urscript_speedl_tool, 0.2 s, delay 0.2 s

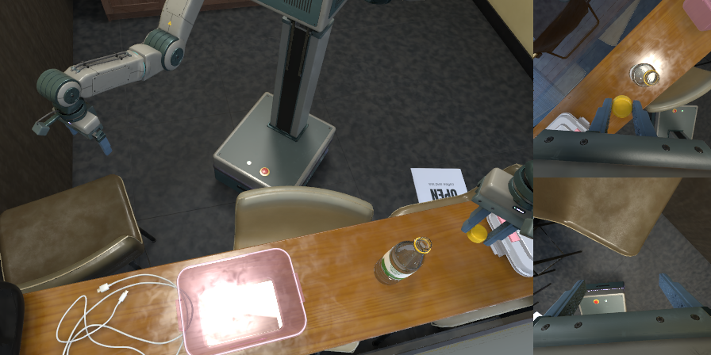R -428 890 591, 0 100 0, -85 0 52, 110. L 411 593 233, -8 99 -12, -82 0 57, 31. Camera 1836, 6 87 48, 100 -7 0

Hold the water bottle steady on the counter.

speedl(in_tool([0.002, 0.001, 0.001, 0.00, 0.00, 0.00]), a=5) # right
rq_move(0) # right
speedl(in_tool([0.012, 0.043, 0.068, 0.03, -0.02, -0.06]), a=5) # left
rq_move(255) # left
